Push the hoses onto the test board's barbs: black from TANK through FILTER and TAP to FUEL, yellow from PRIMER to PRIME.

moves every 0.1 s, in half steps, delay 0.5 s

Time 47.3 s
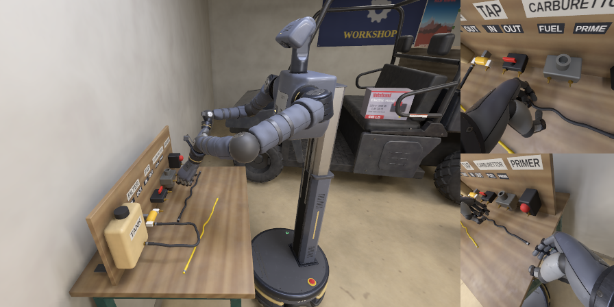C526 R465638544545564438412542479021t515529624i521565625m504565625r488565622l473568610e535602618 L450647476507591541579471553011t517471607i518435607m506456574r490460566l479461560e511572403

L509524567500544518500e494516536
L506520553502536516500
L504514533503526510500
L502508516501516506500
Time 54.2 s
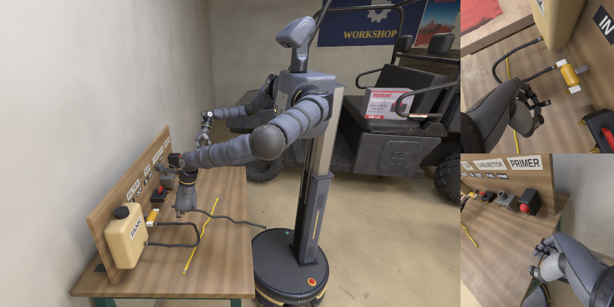C526 R465639544545564439412542479021t515529624i521565625m504565625r488565622l473568610e535602618 L447647422475583550497448585000t518463607i519445609m507455563r490457556l478458551e524561385

Lr500499500
Lt502485491m500501501r500500501l501500501
Li503515490
L498500498
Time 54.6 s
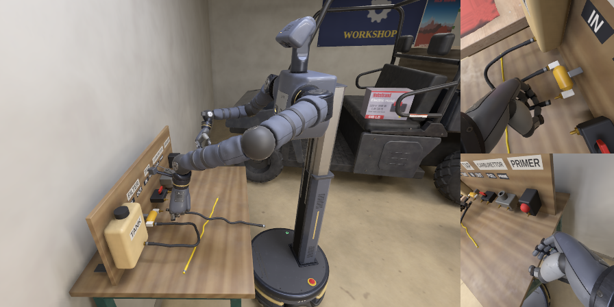C526 R465638543545564438412542479021t515529624i521565625m504565625r488565622l473568610e535602618 L443649422475585547495450587000t518464607i519446609m507455563r490457556l478458551e520563389

L496500498499498494500
L494500499499494488500
L494500499500494486500r500501500
L494500499499494488500l500501500
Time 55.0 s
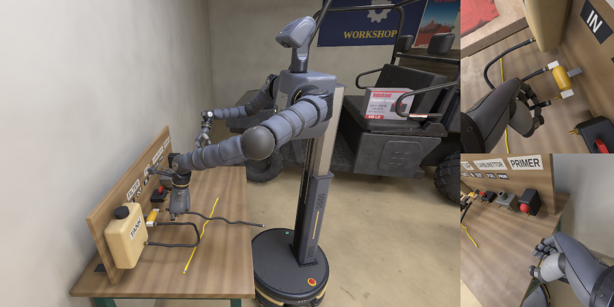C526 R465639544545564438412542479021t515529624i521565625m504565625r488565622l473568610e535602618 L443649422475585547495450587000t518464607i519446609m507454561r490456555l477457550e520563389

L494500499
L494500499
L494500499
L492498501
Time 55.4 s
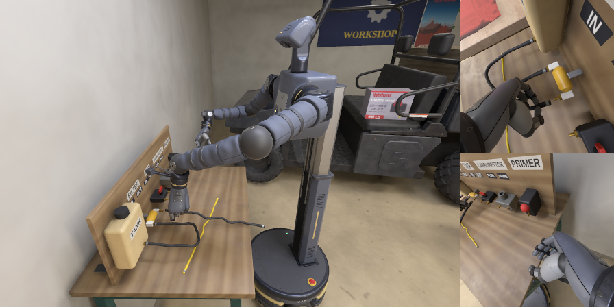C526 R465638543545564438412542479021t515529624i521565625m504565625r488565622l473568610e535602618 L442649421478586547492451587000t518464607i519446609m507455562r490456556l478457551e518563391

L490498501
L490498501
L486498502t502484490i503517489
L482498502t502481488i504519486
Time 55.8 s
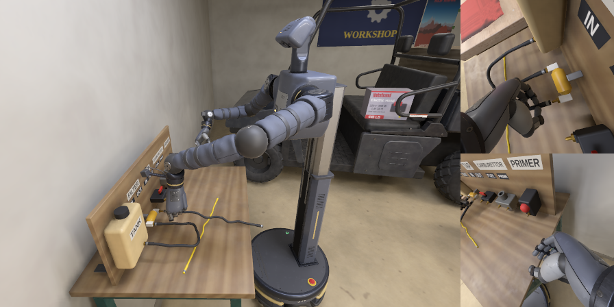C526 R465639544545564438412542479021t515529624i521565625m504565625r488565622l473568610e535602618 L441650421481587546486451586000t518464607i519446609m507455562r490457556l478458551e516564394

L477498504t503479486i505521484
L475498505t503476484i505523482
L471496505t504474481i506525479
L467496506t505472479i507527477
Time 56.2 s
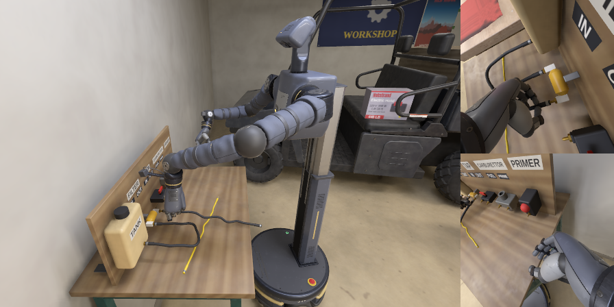C526 R465638544545564438412542479021t515529624i521565625m504565625r488565622l473568610e535602618 L439650421482587546487452586000t517464607i519446609m507455562r490457556l477458551e515564395

L467498506
R492504501
hold
R494504501 L477498505
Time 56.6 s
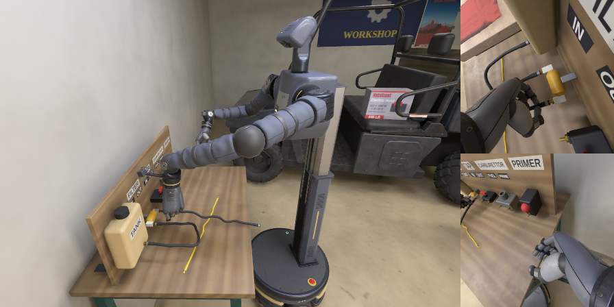C526 R465638543545565439412542479021t515529624i521565625m504565625r488565622l473568610e535602618 L438650421482587546486452587000t517464607i519445609m507455562r490457556l477458551e513565398

L479498506
L486498502e498492502
R492504499 L494498499502500500500e503490494
L500498498e503494492
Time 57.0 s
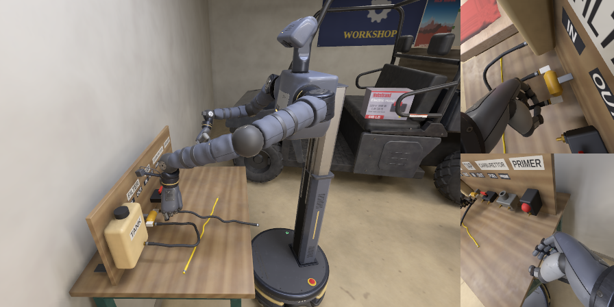C526 R466638543545565439412542479021t515529624i521565625m504565625r488565622l473568610e535602618 L437650422482587545486452587000t517463607i518444609m507455562r490457556l477458551e512566399

L502500498e503496494
hold
L502500498t505474479i507527477m500500501
R500500498 Lt503482486i504519485m500501504r500501502l501500501
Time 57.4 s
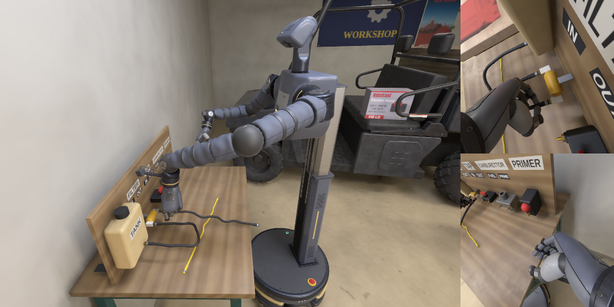C526 R466638544545565438412542479021t515529624i521565625m504565625r488565622l473568610e535602618 L437649422481587546486452586000t517462607i518444609m507455562r490457556l477458551e512565399

L500500498t501497496i501503495m500500507r500501504l501502505
Lt500508499i499491498m500501509r500502508l501503506
Lt500509500i498489499r500501505l501502507
Lt500509501i498489500m500499503
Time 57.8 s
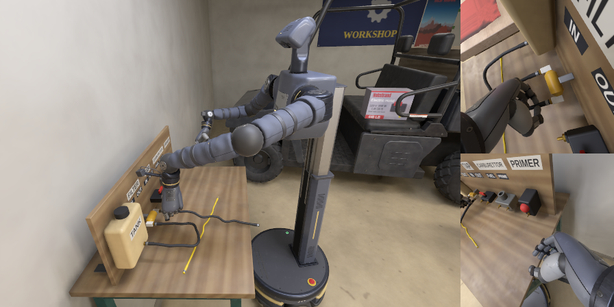C526 R465638544545564438412542479021t515529624i521565625m504565625r488565622l473568610e535602618 L437649422481587546486451586000t517463607i518444609m507455562r490457556l477458551e513564397

R502498502 L500498502t500504501i499496501m500500502r500500502
Lm500500503r500500502l500500502
Lt500499500i500501500r500500502
Lr500500502
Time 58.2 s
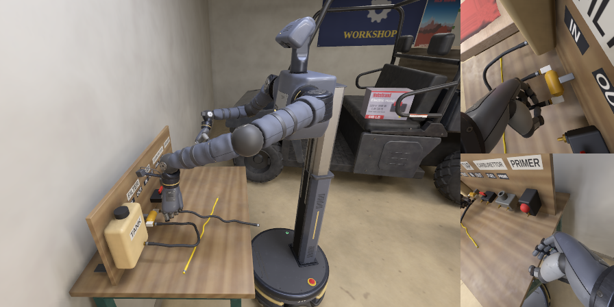C526 R465639543545564438412542479021t515529624i521565625m504565625r488565622l473568610e535602618 L437650421482587546486451586003t517466606i518441607m507456570r490459561l478461556e513564397

L498500500
Lr500501501
hold
hold
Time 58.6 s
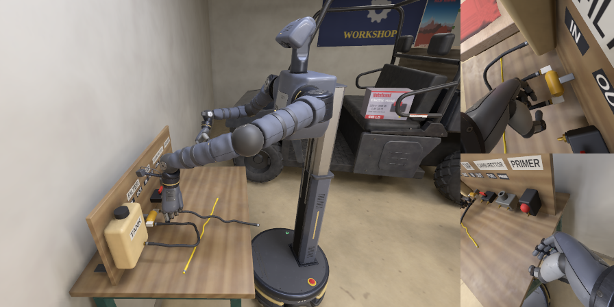C526 R465638544545564438412542479021t515529624i521565625m504565625r488565622l473568610e535602618 L437649421482587546486451586012t517472607i517434608m507456574r490459564l478461559e513564397

L502492498
L507484495
L513474487500504502500
L520470484498512502500
R500500498 L530470487496524500500
L537474490494536499500
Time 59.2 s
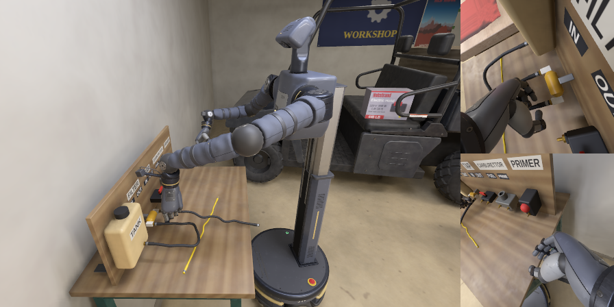C526 R465638544545564438412542479021t515529624i521565625m504565625r488565622l473568610e535602618 L437649421482587546486451586011t517471607i517434608m507456575r490460566l478461560e513564398

L545482495494546501500
L551490498494554503500e543480459
L555498498491558505500e540482462
L554500500491558505500
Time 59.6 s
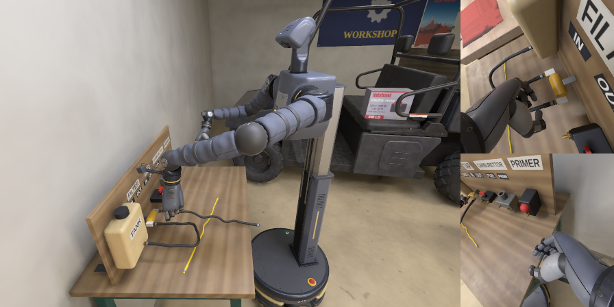C526 R465638544545564438412542479021t515529624i521565625m504565625r488565622l473568610e535602618 L439645419483587546490452587011t517471607i517434608m507456575r490460566l478461560e516561393

L558502500493558505500
L556502500495558506500
L557506498495558506500
L559506499495558508500e552496470
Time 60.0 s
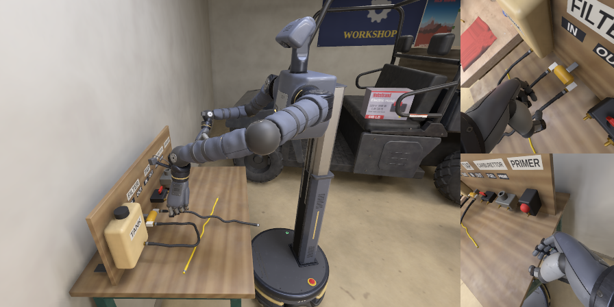C526 R465638543546564438412542479021t515529624i521565625m504565625r488565622l473568610e535601618 L449641418497589545520456588011t517471607i517434608m507456575r490460566l478461560e524557385

L558508500495558509500e551492472
L558510500497558510500
L558512501499558508500
L556512500499558508500
